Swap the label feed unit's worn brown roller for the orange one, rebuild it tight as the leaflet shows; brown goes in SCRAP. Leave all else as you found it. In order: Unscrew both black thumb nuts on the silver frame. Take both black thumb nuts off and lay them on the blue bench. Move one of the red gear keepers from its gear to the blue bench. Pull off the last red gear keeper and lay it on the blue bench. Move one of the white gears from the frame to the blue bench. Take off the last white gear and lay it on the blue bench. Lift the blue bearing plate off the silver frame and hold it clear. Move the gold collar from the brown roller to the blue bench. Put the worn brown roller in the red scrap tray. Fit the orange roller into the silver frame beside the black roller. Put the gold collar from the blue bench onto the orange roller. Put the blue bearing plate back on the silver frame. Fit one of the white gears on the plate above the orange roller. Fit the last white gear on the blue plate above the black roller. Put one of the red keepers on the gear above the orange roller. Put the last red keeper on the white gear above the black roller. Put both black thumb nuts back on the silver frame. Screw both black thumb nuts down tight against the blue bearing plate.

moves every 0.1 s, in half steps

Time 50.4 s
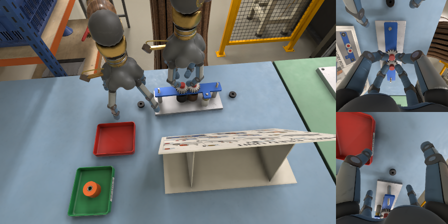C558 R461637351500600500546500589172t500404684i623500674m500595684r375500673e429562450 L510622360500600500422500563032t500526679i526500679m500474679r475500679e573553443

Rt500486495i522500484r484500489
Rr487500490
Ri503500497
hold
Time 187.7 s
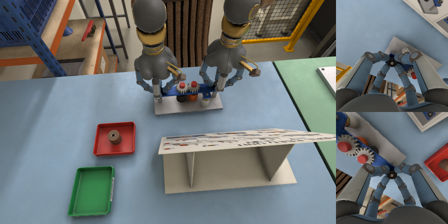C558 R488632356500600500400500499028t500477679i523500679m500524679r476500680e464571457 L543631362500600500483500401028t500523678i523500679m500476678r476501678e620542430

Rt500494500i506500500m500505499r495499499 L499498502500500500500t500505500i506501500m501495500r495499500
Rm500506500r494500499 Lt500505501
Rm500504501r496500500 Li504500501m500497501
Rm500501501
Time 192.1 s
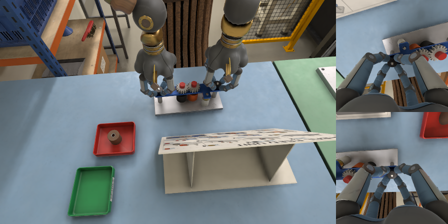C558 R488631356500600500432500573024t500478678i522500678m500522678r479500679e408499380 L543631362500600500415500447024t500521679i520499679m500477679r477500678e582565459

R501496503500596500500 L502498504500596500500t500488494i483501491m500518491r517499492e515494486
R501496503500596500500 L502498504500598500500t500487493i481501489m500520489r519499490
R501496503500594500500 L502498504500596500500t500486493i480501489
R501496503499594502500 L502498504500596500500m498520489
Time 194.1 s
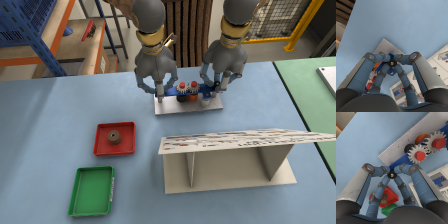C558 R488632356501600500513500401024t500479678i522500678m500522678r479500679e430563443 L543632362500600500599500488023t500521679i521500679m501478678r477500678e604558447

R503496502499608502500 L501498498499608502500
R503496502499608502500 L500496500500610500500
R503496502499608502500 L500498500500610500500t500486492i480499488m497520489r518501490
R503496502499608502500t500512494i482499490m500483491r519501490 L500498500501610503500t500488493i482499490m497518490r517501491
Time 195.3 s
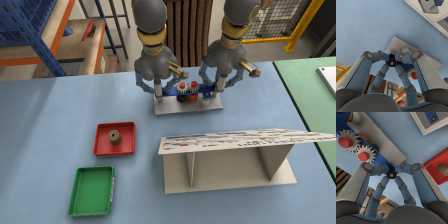C558 R488632356500600500401500490034t500473679i526500679m500526679r474500679e464571457 L543632362500600501483501401034t500527679i526500679m501473679r473500679e619543430

Rt500498500r496500499 Lr498500500
Rr499500500 Lm499500500
R500498504500480500500 L499498502500482500500
R500498504500440500500e514500499 L499498502500442500500
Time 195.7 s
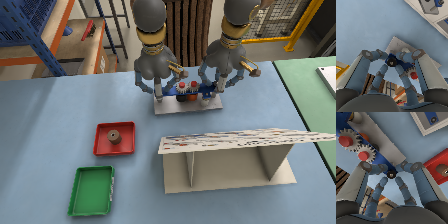C558 R488631356500600500401500484039t500471679i529500679m500529679r470500679e462571457 L543632362500600501489501401039t500530679i529500679m500471679r470500679e619544431

R501498505500410500500 L501498503498410499500
R500498507500396500500 L502498504498396499500
R499500506500392500500 L500498504500392500500
R498500503498392499500 L498500503500390500500
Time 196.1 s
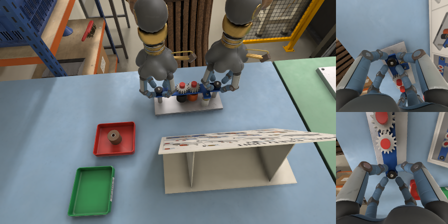C558 R488632356500600500438500421039t500471679i529500679m500529679r470500679e452570454 L543631362499600501559501419039t500530679i529500679m500471679r470500679e612552440

R498498503498390499500 L499500502499390497500
R498498503500390500500 L499500502499392497500
R501498503501390498500 L501500503499392497500
R502498504501392498500 L503500502500392500500e468516518
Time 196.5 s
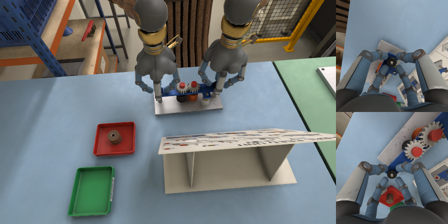C558 R488632356499600499517500401039t500471679i529500679m500529679r470500679e430563443 L543632362500600501599500490039t500530679i529500679m500471679r470500679e603558447

R501498503501394498500 L502498501498394499500
R501498503501396498500 L501498503498396499500
R501496503501396498500 L500500504500396500500
R501496503501396498500 L501498503500396500500
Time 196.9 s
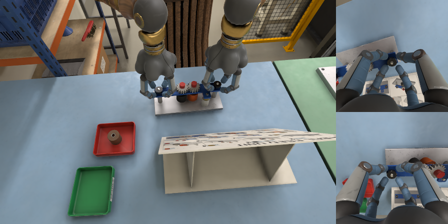C558 R488632356500600499583500444039t500471679i529500679m500529679r470500679e415551430 L543632362500600500576500565039t500530679i529500679m500471679r470500679e596562452

R501498503501398498500 L501498503500398500500
R501498503501400498500 L503498502498400499500
R501498503500400500500 L502500504498400499500
R501498503500400500500 L501498503500400500500e488502500
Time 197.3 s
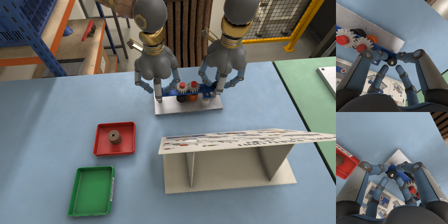C558 R488632356500600500600500508039t500471679i529500679m500529679r470500679e406538415 L543632362500600500519500598039t500530679i529500679m500471679r470500679e591563455

R501496503501400498500 L501498503500402500500
R501496503501400498500 L503498502500400500500
R501498503500400500500 L501500503500400500500
R501498503500402500500 L502498501498400499500
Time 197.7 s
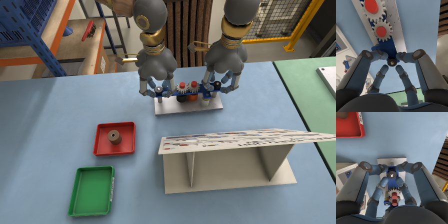C558 R488632356500600500559500581039t500471679i529500679m500529679r470500679e402524402 L543632362500600501438499579039t500530679i529500679m500471679r470500679e588564456

R501496503500402500500 L502498504498402499500
R501496503501402498500 L501498505500402500500
R501498503501404498500 L501498503500404500500
R501498503500404500500 L502498501500404500500
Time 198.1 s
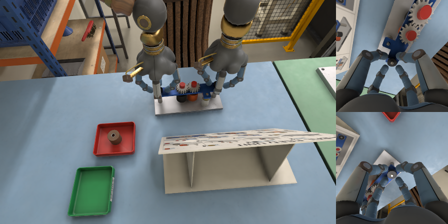C558 R488632356500600500488500599039t500471679i529500679m500529679r470500679e403510390 L543632362500600501401500516039t500530679i529500679m500471679r470500679e584565458

R501496503500404500500 L501498503498404499500
R501496503500406500500t500505500i495500500m500495500r505500500 L502498504498404499500t500495500i494500500m500505500r504500500e497498498
R501498503500406500500 L502500504500406500500
R501498503500412500500t500505500i495500500m500495500r505500500 L502500504500412500500t500495500i494500500m500506500r505500500
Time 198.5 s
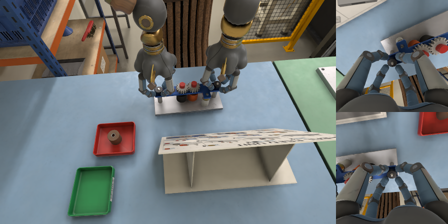C558 R488632356500600500425500566032t500475679i526500679m500526679r473500679e409498379 L543632362500600500416500446033t500526679i526500679m500474679r473500679e583565459

R500498500500444500500t500505500i495500500m500494500r505500500 L501498503500444500500t500495500i494500500m500506500r505500500
Rt500505500i495500500m500495500r505500500 Lt500495500i494500500m500506500r505500500
Rt500500499i495500500m501497500r501500500 L501498503t500499500i498500499m500502499r501500500
Rt500505497i493500496m501492496r508500496 Lt500495497i491500495m500510495r509500496
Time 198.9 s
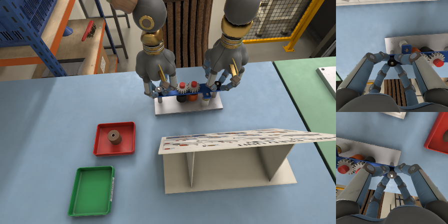C558 R488631356500600500411500546027t500477680i523500680m499523680r476500680e411493376 L543631362500600501432500427027t500523680i522500680m500477681r475500680e582565459

Rt500511494i485500491m501484491r515500491 Lt500491494i485500491m500516491r515500492
R502498504t500516492i480500488m500479488r521501488 Lt500490494i484500491m500516491r515500492
R502496504500522500500 L501498503500522500500i485500492
R502496504500560500500 L501496503500560500500
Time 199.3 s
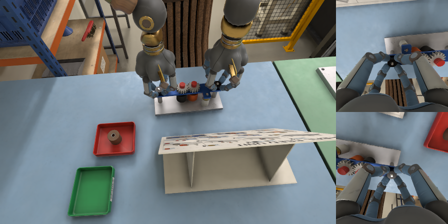C558 R488632356500600500414500552024t500478679i522500679m500522679r478500678e410495377 L543632362500600501427501431024t500522678i521500679m500478679r477500679e582565459

R501496503500586500500 L501496503499588502500i485500492m500516491r515500492
R501496503500596500500r519498490 L501496503499596502500t500489494i483500490m500518490r517500490
R501496503500596500500 L501496503499596502500t500487493i480500489m500521488r519500489
R501496503500596500500 L501498503500596500500m499521488r519500489
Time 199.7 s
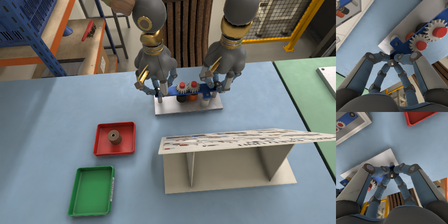C558 R488632356501600500467500594023t500478678i522499679m501522679r478501678e405506386 L543632362500600500400500494024t500522678i521500679m500478679r477500678e584565458

R501498503500596500500i480502488m497480488 L501496503500596500500
R502498504499596502500e490566555 L502496504500596500500e518496485
R502496504499598502500 L502496504500598500500
R502496504500600500500 L502496504500600500500
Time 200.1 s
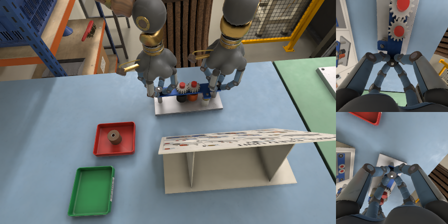C558 R488632356500600500539500592023t500478678i521499678m500522679r478501679e402520398 L543632362500600500422500563024t500522678i521500679m500478679r477500678e587565457

R501496503500600500500i481502489r519497489 L502496504500600500500
R502496504499598502500 L503496502500600500500
R502496504499598502500 L503496502502600501500
R502496504500600500500 L503496502502600501500e522490478
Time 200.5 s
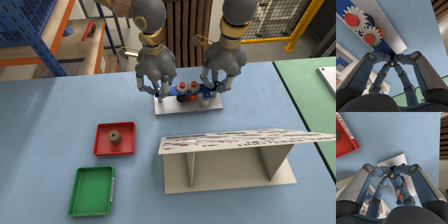C558 R488632356501600500592499540023t500479678i521500678m500522679r478500679e404534412 L543632362500600500487500599024t500522678i521500679m500478679r477500678e590564456

R501496503500600500500 L503496502500600500500
R502496501499600502500 L503496502500600500500
R503496502499600502500 L503496502500600500500
R502496504500602500500 L504496500500602500500e529486475
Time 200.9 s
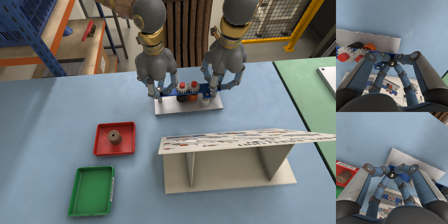C558 R488632356501600500594499465024t500479678i521500678m500522679r478500678e411547425 L543632362500600500559500581024t500522678i521500679m500479679r477500678e594563454

R501496503500604500500 L503496499500604500500
R502496501499604502500 L503496499500604500500
R503496502499604502500 L503496499500604500500
R502496501500606500500 L503496499499606502500e538478467
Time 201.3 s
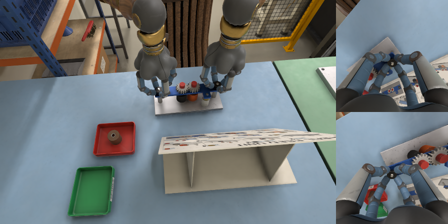C558 R488632356501600500541500409023t500479678i521500678m500522679r478500678e424559439 L543632362500600500599499515024t500522678i521500679m500479679r477500678e600560449

R502496501500608500500 L503496499499608502500
R502496504499608502500 L503496499500610500500
R502496504499610502500 L501496498500610500500
R502496501500610500500 L501496498499610502500
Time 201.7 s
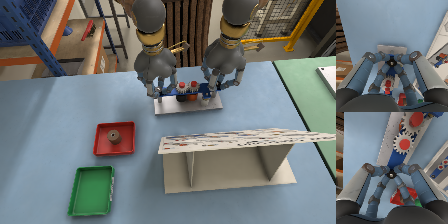C558 R488632356501600500460500408023t500478679i521500678m500522678r478500678e445568452 L543632362501600500577500437024t500522678i521500679m500479679r477500678e609555443

R501496503501608503500 L500496500499610502500i480499489m498520489r519501490
R502496504501606503500t500508496i489501494m499489494r511499494 L500496500500608500500t500493496i488499494m499512494r511501494
R502496504499602502500t500501500i499500500m500499500r501500500 L500496500502602501500t500499500i499500500m500501500r501500500e534454451
R502496504499590502500t500499500i501500500m500501500r499500500 L498496499501590503500t500501500i501500500m501499500r500499500
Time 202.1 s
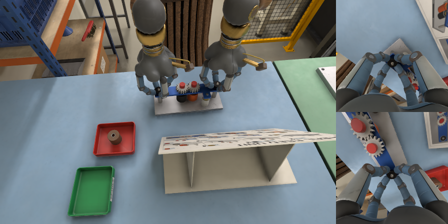C558 R488632356501600501406501466025t500478679i522500678m499522679r477500679e462571457 L543632362501600500507500400025t500523678i521500679m500478679r476500678e617547434

R501496503499554502500t500498500i502500500m500501500r499500500 L497496501499556502500t500502500i502501500m501499500r499499500
R501498505t500498499i502500499m500502499r499499499 L499498502t500502499i502501499m501499499r499500499
R501498505497502501500t500497499i503500500m500502499r499499499 Lt500503499i502501499m500498499r498500499
Rt500495500i505500500m500505499r496499499 Lt500504500i506500500m500494499r495500500
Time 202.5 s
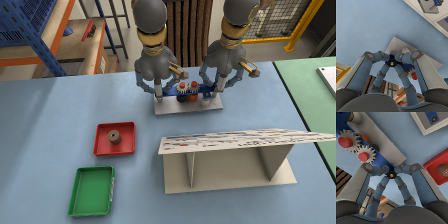C558 R488632356500600500401500489029t500476679i523500678m500525679r475500679e462571457 L543632362500600500483500402029t500525678i524500679m500476679r475500678e619544431

Ri505500500m500505500r495500499 Lm500495500
Ri504500500r497500500 Lt500502501r497500501
Ri502500501m500501501 Lt500501501
R500500504500492500500i501500501 L501498503500494500500
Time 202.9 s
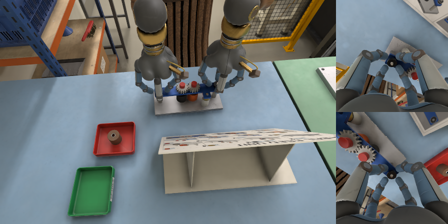C558 R488632356500600500401500489039t500471679i529500678m500529679r471500678e461571457 L543632362500600500483500401038t500529679i529500679m500471679r470500679e619544431

R499500506500460500500e518500501 L501498503500460500500
R500498507500424500500 L499498502500422500500
R499498506500402500500e479498492 L500498504500402500500
R501498505500394500500 L500498504500396500500
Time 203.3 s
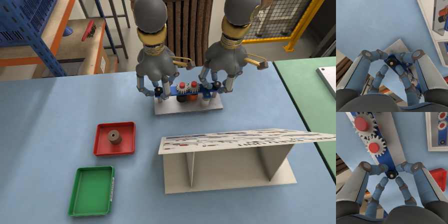C558 R488632356500600500418500443038t500471679i529500679m500529679r471500678e459571456 L543632362500600500532500405039t500529679i529500679m500471679r470500679e615549437

R500498504500392500500 L501498503500392500500
R498498503498392499500 L499500502501390498500
R498498503498390499500 L499500502499390497500
R498498503501390498500 L499500502499392497500
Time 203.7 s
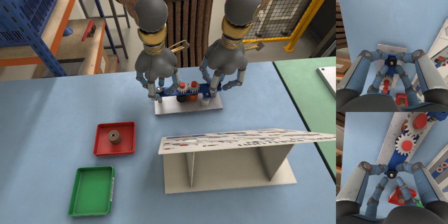C558 R488632356500600499486499401038t500471679i529500679m500529679r471500678e439566449 L543632362500600501592501460039t500529679i529500679m500471679r470500679e606557445

R501498503501392498500 L501498503498392499500
R501498503501394498500 L501498503498394499500e468514518
R501498503500394500500 L501498503500396500500
R501498503501394498500 L503498502500396500500
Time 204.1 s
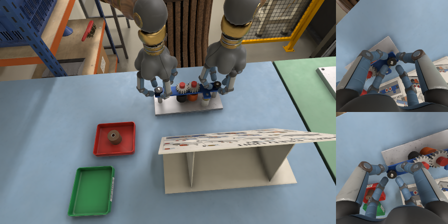C558 R488632356499600499563500422038t500471679i529500679m500529679r471500678e421557436 L543632362500600500592500539039t500529679i529500679m500471679r470500679e599560450

R501498503501396498500 L502500504500396500500
R501498503501398498500 L501498503498398499500
R501496503501400498500 L501498503499398497500
R499496502501400498500 L501498503500400500500
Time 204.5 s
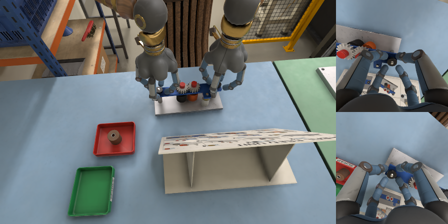C558 R488632356500600500599500490038t500471679i529500679m500529679r471500678e409544422 L543632362500600500537500593039t500529679i529500679m500471679r470500679e592563454

R501498503500400500500 L502498501500400500500e487504502
R501498503500400500500 L502498504500400500500
R501498503501400498500 L502498504498400499500
R501496503501400498500m500501500 L501498503498400499500
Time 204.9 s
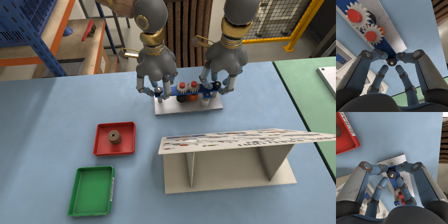C558 R488632356500600500579500561038t500471679i529500679m500529679r471500678e403530408 L543632362500600500463500593039t500529679i529500679m500471679r470500679e589564456

R501496503500400500500 L501498503500400500500
R501498503500400500500 L501500503500402500500
R501498503501402498500 L502500504500402500500
R501496503501404498500 L502498504498402499500
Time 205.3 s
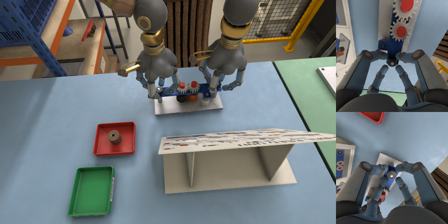C558 R488632356500600500515500599039t500471679i529500679m500529679r471500678e403516395 L543632362500600501409500542039t500529679i529500679m500471679r470500679e585565457

R499496502500406500500 L501496503498404499500e494498499
R501498503500406500500 L501498503498406499500
R502498501500404500500t500502500i497500500m500498500r501500500 L503498502500404500500t500497500i497500500m500502500r502500500
R502498501500404500500t500505500i495500500m500495500r504500500 L502498504500404500500t500495500i494500500m500505500r505500500
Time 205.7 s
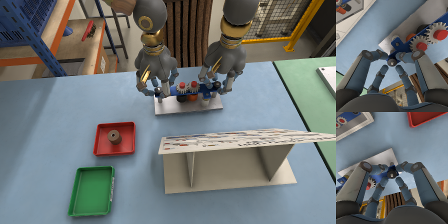C558 R488632356500600500445500583038t500471679i529500679m500529679r471500678e406503383 L543632362500600501405500470038t500528679i529500679m500471679r471500679e583565458

R501496503500404500500i495500500 L501498503500404500500t500494500
R501496503501426498500t500505500i494500500m500495500r504500500 L501500503498426499500t500494500i494500500m500505500r505500500
R501496503501466498500t500505500i494500500m500500499r504500501 L501498503498466499500t500494500i494500500m500505500r505500500
Rt500505500i494500500r504500501 Lt500499500i494500500m500505500r505500500
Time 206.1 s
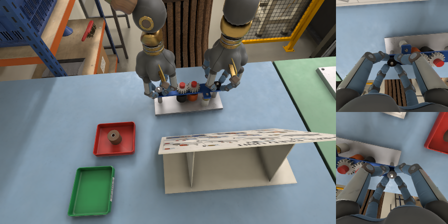C558 R488632356500600500411501545028t500477679i523500680m500524679r475500679e410494377 L543632362500600500432500427027t500522680i523500680m500476679r476500679e581565459

Rt500500499i500500499r505500500 Lt500496498i495500498m500504498r504501498
R501500503r507500499 L502500504t500491495i488500493m499512494r511501494
Rt500507497i489500495m500493498r508500496 Lt500485492i481500488m499518489r518501489
Rt500512495i482500492m500487494r513500492 Lt500484491i478500487m499520488r520500488
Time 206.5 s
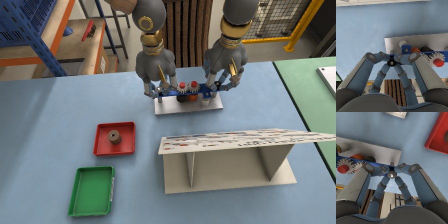C558 R488632356501600500411501545030t500476679i523500679m500526678r478500680e410494377 L543632362500600500432500427024t500521679i521500679m500477679r477500679e581565459

Rt500514494i479500490m500484492r516500490 L504500505i479500488m500519489
Rt500514493i478500488m501485492r519500489 Li480500488r519500489
Rt500515492i477500487m501483491r521500488 Lt500485492
hold
Rr521499488
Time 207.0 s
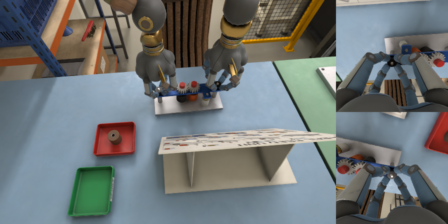C558 R488632356501600500411501545023t500479679i521500679m499522677r478500679e410495377 L543632362500600500432500427023t500521679i521500679m500478678r478500678e581565460

R500498504499508502500 L502498504500506500500
R500498504499546502500 L502498504500540500500
R500498504500586500500 L502498504500578500500
R500498504500604500500t500513493i480499489m501486493r519499490 L502498504500596500500
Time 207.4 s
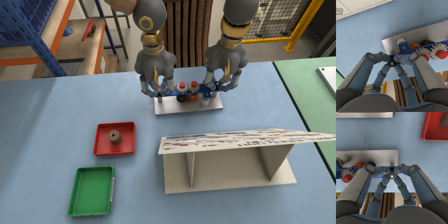C558 R488632356501600500430501572023t500479679i521500679m499522677r478500679e407500381 L543632362500600500413500450023t500521679i520500679m499478678r478501678e582565460

R500498504500608500500t500515492i478499487m501484491r521499488 L504498505500598500500e515494486
R501498505500610500500i477499487 L504498505500598500500i480502489m502518490r519498490
R501498505502610501500 L504498505500598500500
R502498504502610501500i478499488 L504498505500598500500
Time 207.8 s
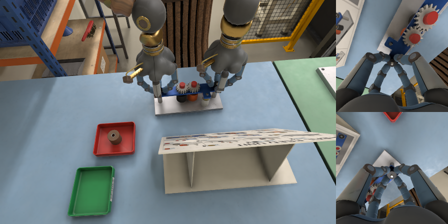C558 R488632356501600500495500600023t500479679i521500679m499522677r478500679e403514393 L543632362500600500401500512023t500521679i521500679m500478678r478501678e585565459

R502498504500610500500 L505498503500600500500
R502498504500608500500 L503498502501600498500
R502498504500608500500 L503498502501598498500e518494481
R502498504500608500500 L503498502500598500500
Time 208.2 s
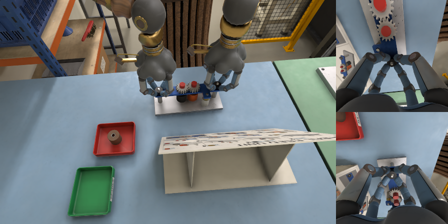C558 R488632356501600500577499564023t500479679i521500679m499522677r478500679e402529407 L543632362500600500443500582023t500521679i521500679m500478678r478500678e587564457

R502496504499610502500 L505498503500598500500
R502496504499610502500 L503498502500600500500
R503498502500612500500 L504498500500602500500
R503496502500614500500 L504498500500602500500e525488478
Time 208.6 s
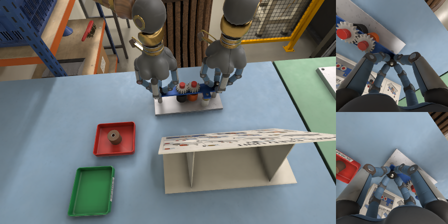C558 R488632356501600500599499486023t500479679i521500679m500522677r478500679e408544422 L543632362500600500514500599023t500521679i521500679m501478678r478500678e591564456

R503496502500614500500e561570574 L503498502500602500500
R503498502499614502500 L503498502500602500500
R503496502499614502500t500514493m501483491r521497489 L503498502500602500500
R503496502499614502500 L502498501500602500500
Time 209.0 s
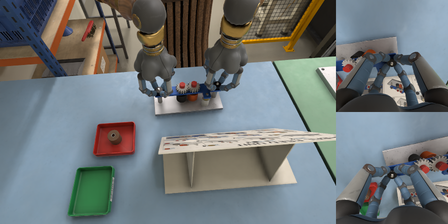C558 R488632356501600501554500416023t500479679i521500679m500522677r478500679e422558437 L543632363500600500579500561023t500520679i521499679m500478678r478500678e596562453

R503496502499614502500 L502496501500604500500e533484473
R502496501499616502500 L502496501500604500500
R503496502499616502500 L502498501500602500500
R503496502499614502500 L502496501499602502500i480504488m503519490r519498490
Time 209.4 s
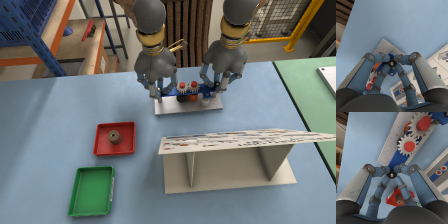C558 R488632356501600501471501404023t500479679i521498679m501522677r479501679e443568450 L543632362501600500599499487023t500520679i520498679m498478678r478502678e603559448

R503496502499614502500 L502496501499602502500r519495490e539474465
R503496502499594502500i477503487m498484491r520494488 L502498501500584500500i480508489m507519490r519493490
R502496501499550502500t500515492i478506488m495484491r521491488 L502498501502544501500i481509489m509519490r519492490
R501496503i479508488m493484491r521488487 L499496502
